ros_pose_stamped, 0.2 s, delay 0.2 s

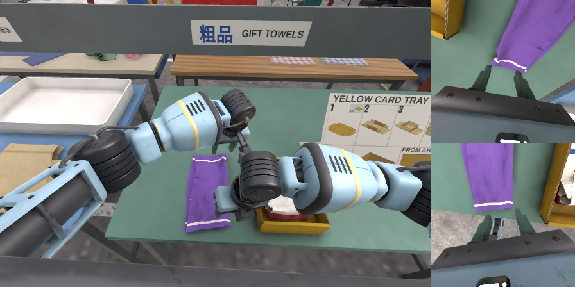R 350 -21 895, 8 22 -97, 26 -95 -19, 50. L 567 0 892, 16 15 -97, -27 96 11, 50. Base. Camera 142 4 1396, 66 3 -75, 5 -100 0
right_pose: {position: {x: 0.3502, y: -0.0213, z: 0.8955}, orientation: {x: -0.985, y: -0.126, z: -0.053, w: 0.104}}
right_gripper: {position: 0.0500}
left_pose: {position: {x: 0.5674, y: 0.0002, z: 0.8917}, orientation: {x: -0.133, y: 0.985, z: 0.066, w: 0.092}}
left_gripper: {position: 0.0499}
base: {forward: 0.0000, left: 0.0000, turn_left: 0.000}

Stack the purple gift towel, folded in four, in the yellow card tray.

right_pose: {position: {x: 0.3535, y: -0.0217, z: 0.9027}, orientation: {x: -0.976, y: -0.189, z: -0.054, w: 0.089}}
right_gripper: {position: 0.0530}
left_pose: {position: {x: 0.5610, y: 0.0173, z: 0.8977}, orientation: {x: -0.204, y: 0.976, z: 0.038, w: 0.062}}
left_gripper: {position: 0.0529}
base: {forward: 0.0001, left: 0.0000, turn_left: 0.000}
